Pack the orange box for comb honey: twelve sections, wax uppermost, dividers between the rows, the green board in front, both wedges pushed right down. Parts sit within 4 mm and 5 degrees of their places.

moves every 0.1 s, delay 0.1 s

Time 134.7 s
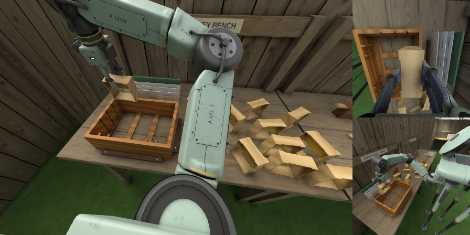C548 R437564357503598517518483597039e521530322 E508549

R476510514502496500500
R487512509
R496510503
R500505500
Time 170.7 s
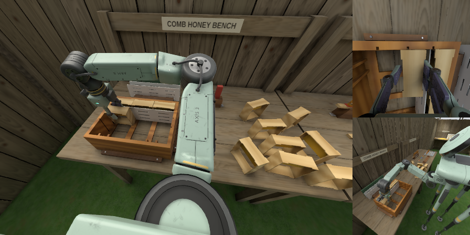C548 R426603350503598519514481597047e514546332 E508549

R500482500
R500467500
R502455500e499484493
R513456496500502501500
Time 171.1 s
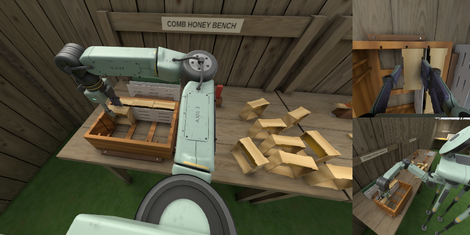C548 R426595350503598519514481597047e514543331 E508549

R532471490499507502500
R546488485498511502512
R552496483498512502500
R552500482498512502500
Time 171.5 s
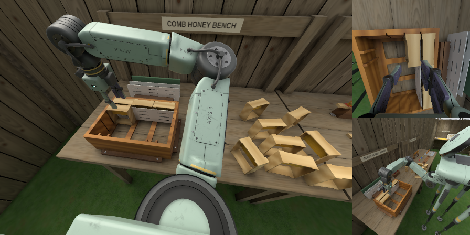C548 R435582347502598518520482596047e525538326 E508549

R553501482498512501500
R553501482497512501500
R554501482497512501500e548510473
R554501482497512502500e547513470
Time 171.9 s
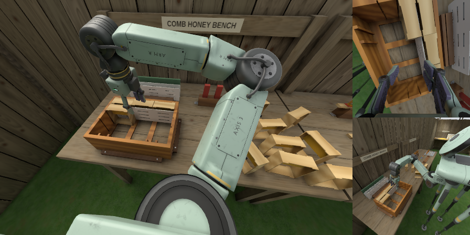C548 R460581339501599515539485591059e547539316 E508549

R553501482497512502500e544513466
R552501482498512501500e542514463
R554501481498513501500
R554501481497513501500e537507449
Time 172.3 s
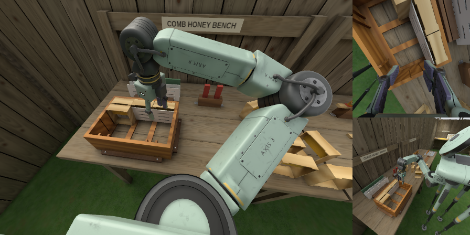C548 R483582331501599512555489583059e567545301 E508549

R553501482497512500500e533501442
R553500482497512500500e528497436
R553500482497512501500e523500435
R554501482498512501500e517500432
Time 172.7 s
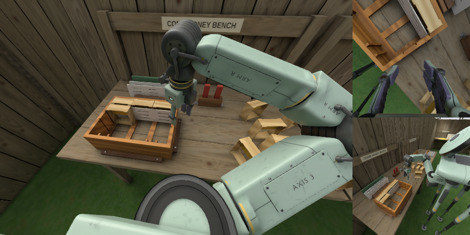C548 R505582324501600509569493572059e581547277 E508549

R552501482498512501500e510501436
R551500483497512500500e505498437
R552500483497512500500e499497441
R553500482498512500500e494496442
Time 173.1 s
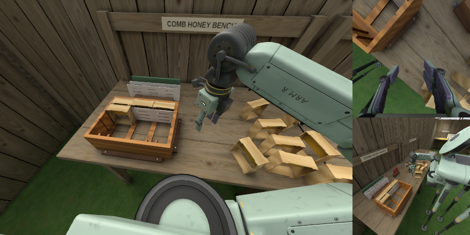C548 R528582316500600506581496558059e587547249 E508549

R552500482498512500500e491496449
R552500483498512500500e492502458
R552500483498512500500e490500463
R549504484498512500500e487494467
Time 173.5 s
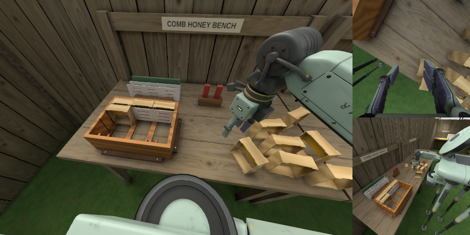C548 R551582308500600503591499542059e584547226 E508549

R544511485498510499500e491500475
R532518489498507499500e497508484
R517523495499504499500
R506522499
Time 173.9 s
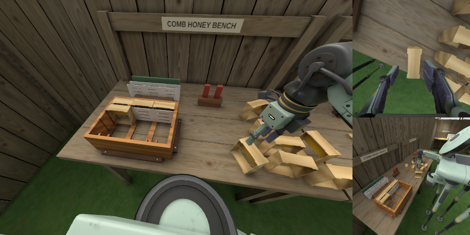C548 R569586302499600500596501529059e580548215 E508549

R501516500
R500509500500500500500
hold
hold
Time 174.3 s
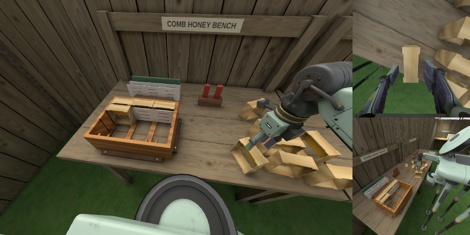C548 R571593301500600500596500527059e581552214 E508549

hold
R499510500
R499521500500501500500
R500526500
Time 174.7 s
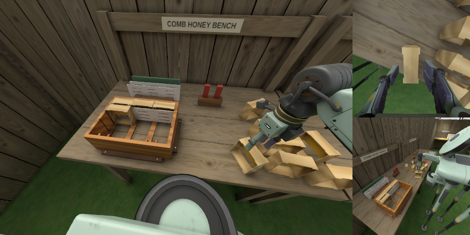C548 R571595301500600500596500527059e581553213 E508549

R500524500500500500477
R500517500
R500508500
hold
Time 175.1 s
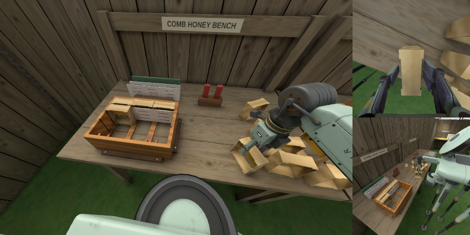C548 R571605301500600500596500527055e582557213 E508549

hold
hold
R499488500
R499474500500500500496
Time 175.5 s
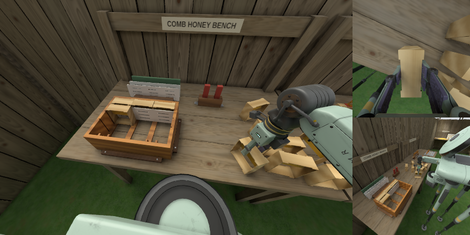C548 R571605301500600500596500527039e582557213 E508549

R498461501500499500500
R495453503500498500500
R489449505501496500500
R482451508501494500500
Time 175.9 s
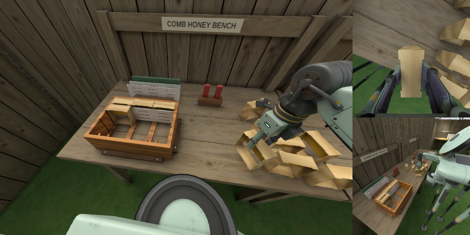C548 R569590302500600500596500528039e581550214 E508549

R475456512501491500500
R467461515502488499500e501482527
R459471518502485499500e505489533
R454479520502483499500e507493540
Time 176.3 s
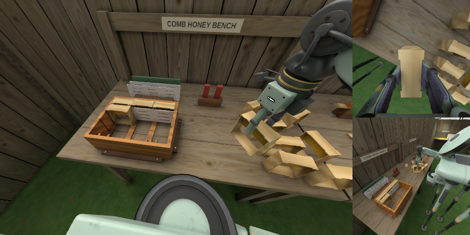C548 R559570306501600503592498540039e580541223 E508549

R453488522503483500500e508498544
R451494522503482500500e506500547
R450499522503482499500e503499549
R450500523503482498500
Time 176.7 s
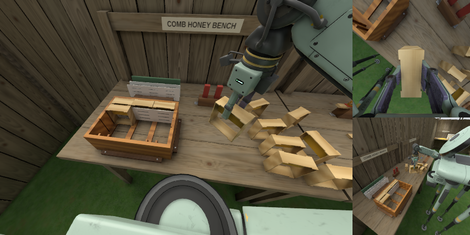C548 R539564315501600507578495562039e583538241 E508549

R451500522503482498500
R450500522503481498500
R452501522503482499500
R451500523504482499500
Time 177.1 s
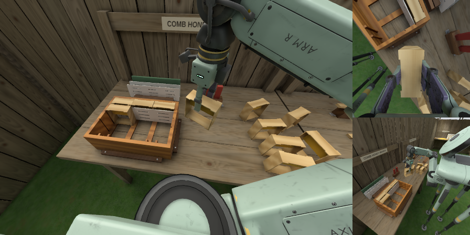C548 R517564325503599511558490581039e579533262 E508549

R450500523504482498500e479498555
R451501522503482497500e476500556
R453502522503483497500e474503554
R456503520503484497500e473506550
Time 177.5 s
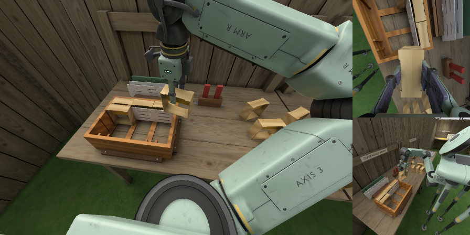C548 R496564334503599516534485593039e570531284 E508549

R465506516502487498500e477506536
R474509512502491499500
R487510506
R496509502501498500500
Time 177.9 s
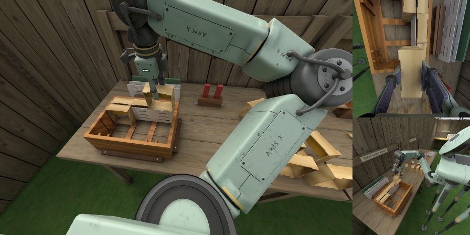C548 R480566342503598519515481597039e560532300 E508549

R500505500
R501502500
hold
hold
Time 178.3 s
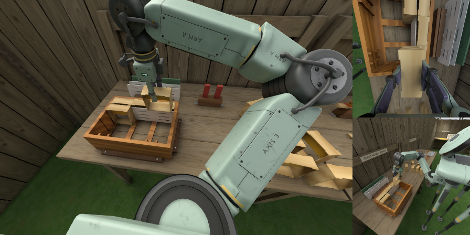C548 R479569342503598520513480597039e560533301 E508549

R500511500
R500524500499501500500
R500534500
R500539500
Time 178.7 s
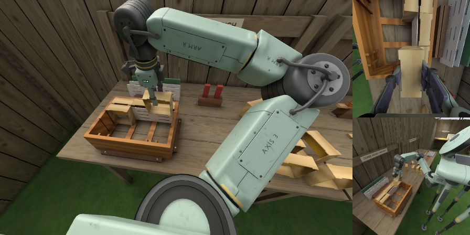C548 R479576342503598519514481597039e560535301 E508549

R500544500
R500544500
R501538501
R503531501
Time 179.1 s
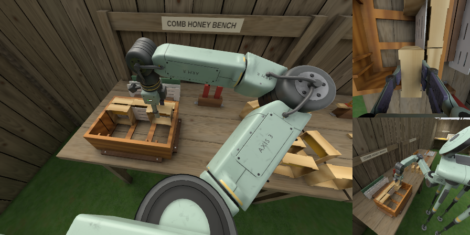C548 R479594342503598519514481597039e563541303 E508549

R503521501
R502513501
hold
hold
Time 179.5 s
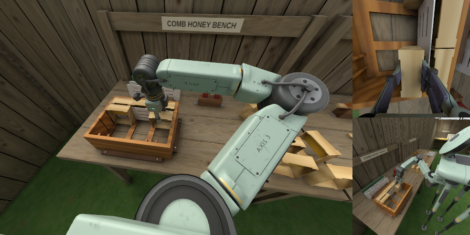C548 R480602343503598519514481597039e565546304 E508549

hold
hold
R500500501500500500510
R500500500500500500508
R500500500
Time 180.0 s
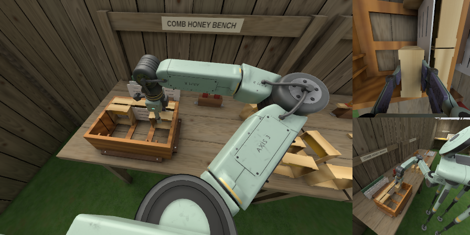C548 R480602343503598519514481597042e565546304 E508549

hold
R500498500
R500489500
R500478500
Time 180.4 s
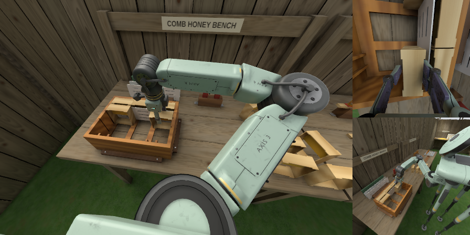C548 R480602343503598519514481597047e565546304 E508549

R500464502
R498457507
R494461521498500500500
R490472535496500500500
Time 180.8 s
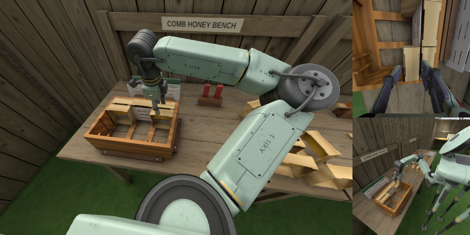C548 R480586345502598519514481597047e563540303 E508549

R487484545496500500500
R486492548496500501479
R485497550496500501500
R485500551496500500500
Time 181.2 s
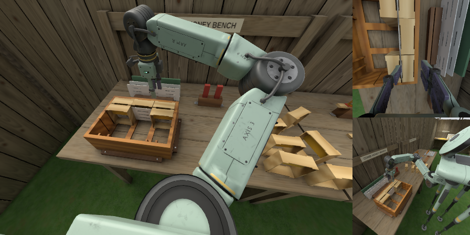C548 R474579364501599511514488598045e552538312 E508549

R486501551497500500500
R486501550497500501500
R485503550497500501500
R486506549497500500500
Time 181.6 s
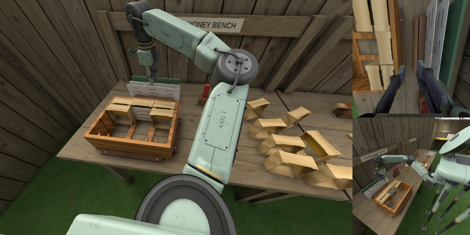C548 R468579386500600504514496599026e535540323 E508549

R488511544498500500500
R489517537498500500500
R493522524
R497523512
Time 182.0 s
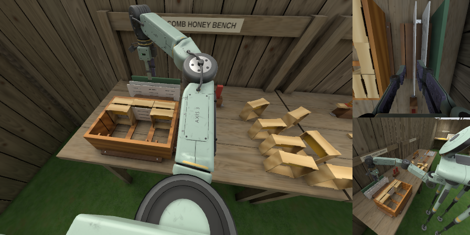C548 R463584403500600499514501599026e515546332 E508549

R499518505
R499511502
R500506500
R500502500500500500500
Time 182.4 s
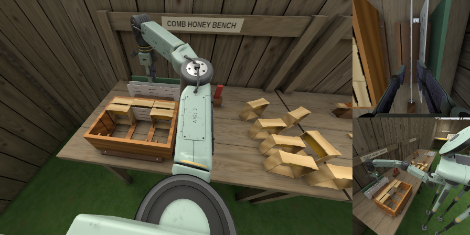C548 R463591405500600500514500599026e514549333 E508549

R500500500
R500500500
R500503500
R500514501
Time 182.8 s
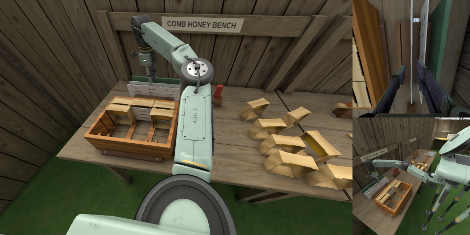C548 R463591405500600500514500599026e514550333 E508549

R500527502
R500534501
R500533500500500500474
R500523500
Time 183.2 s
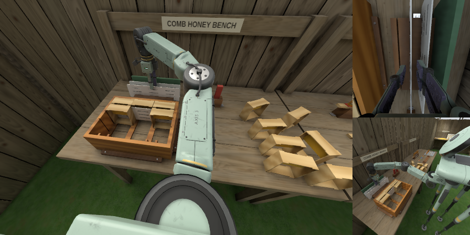C548 R463601405500600500514500599026e516554334 E508549

R500511500
R500503500
hold
hold
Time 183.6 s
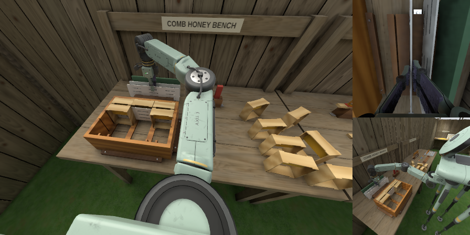C548 R462607405500600500514500599003e518557335 E508549

hold
R500488501
R500473501
R500457499
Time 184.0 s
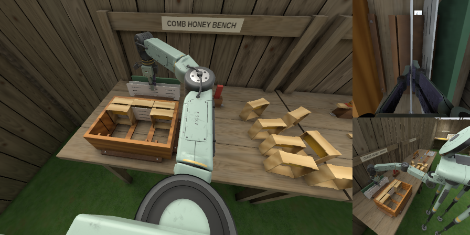C548 R462604405500600499514501599002e517556334 E508549

R499448495
R498446487
R497449479
R496457468
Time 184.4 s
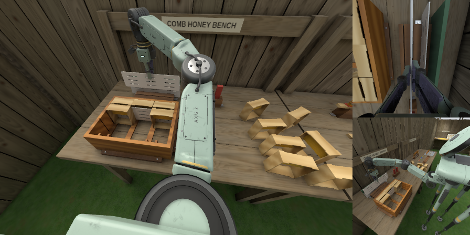C548 R462582401500600500514500599002e514547332 E508549

R494464458
R493475451
R493484448
R493492446499499500500
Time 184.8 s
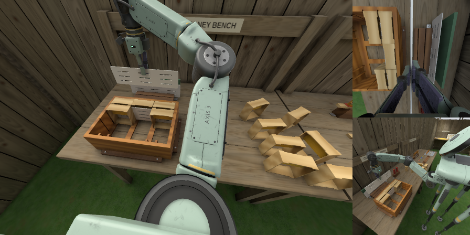C548 R459569383501600501514499599002e522537327 E508549

R493496444
R493500444499500500500
R493502446
R493504453
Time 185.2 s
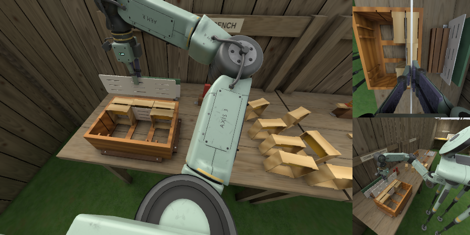C548 R456567359501600502514498599002e532533320 E508549

R494506462499500500500
R496509476
R498512487
R499511495
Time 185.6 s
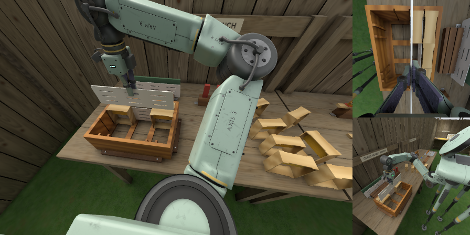C548 R454570345501600502514498599002e537531317 E508549

R500508499
R500504500
hold
hold
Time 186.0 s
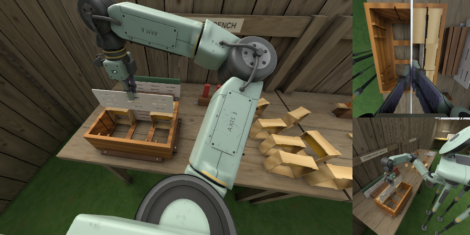C548 R454573344501600501514499599002e538533318 E508549

R499509500
R499518500
R499519500
R500516500
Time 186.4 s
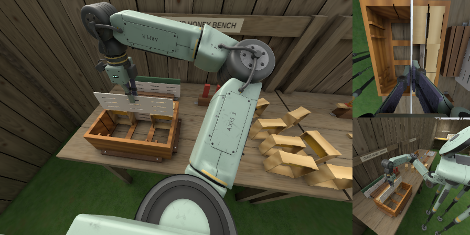C548 R454578344501600501514499599002e538534318 E508549

R500517500
R500522500
R500531500
R501540500
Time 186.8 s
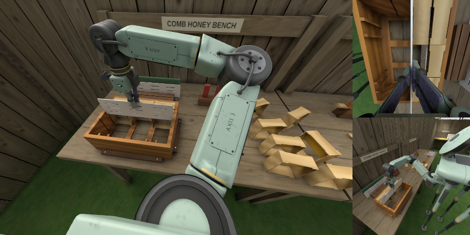C548 R454587345501600501514499599002e539537320 E508549

R501541500
R500537500e505520507
R500527499
R500517499
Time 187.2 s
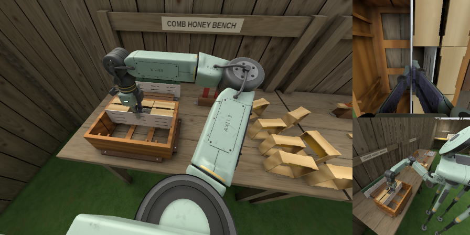C548 R454604344501600501514499599002e541545323 E508549

R500507500
hold
hold
R500500500500500500510
R500500500500500500508
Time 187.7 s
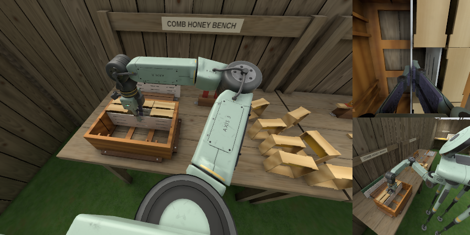C548 R454607344501600501514499599002e542548323 E508549

hold
hold
hold
hold
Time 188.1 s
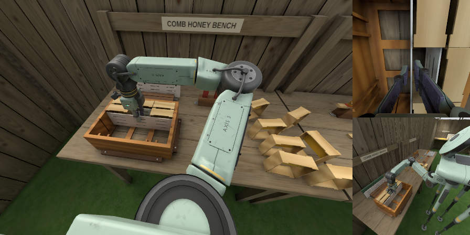C548 R454607344501600501514499599014e542547323 E508549

R500494500
R500483500
R500469500
R500457500
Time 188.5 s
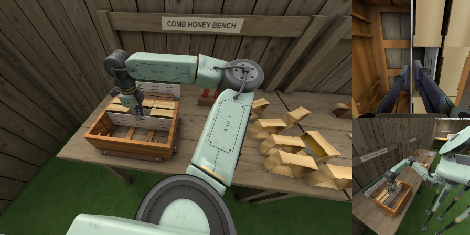C548 R454602344501600501514499599014e541546323 E508549

R512459499
R533475498500499500500
R549490497500498500540
R553498496500498500540
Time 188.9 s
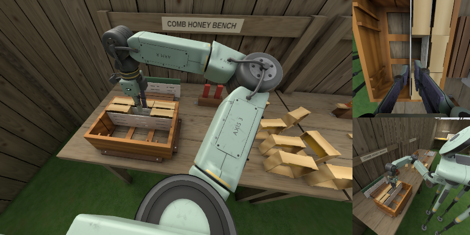C548 R463588344500600502513498599014e546540318 E508549

R552500496499498500540
R553501496499499499539
R554501496499499499500
R555500496500498500500
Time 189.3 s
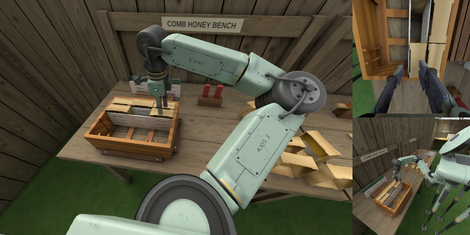C548 R486588342500600501511499599041e564545305 E508549

R553500496500498500500e530507461
R553500496e525498457
R552500496499499499500e522503460
R552501496499498499500e518501460
